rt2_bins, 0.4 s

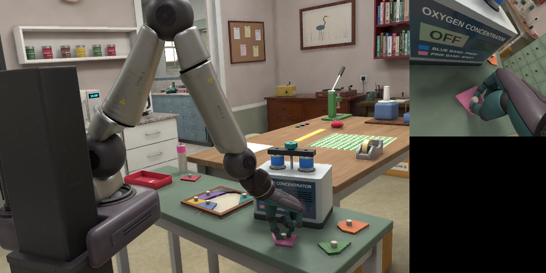R 250 -380 23, 0 1 -100, 66 -75 0, 4, tips 15 33 124, 16 60 126, 6 44 74, -10 41 66, -21 39 59. Camera -578 -569 451, 89 41 -19, 41 -91 -8

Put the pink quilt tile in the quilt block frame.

0 129 129 145 128 128 128 255 129 131 127 129 125 127 128 128 126 128 128 126 128 128 126
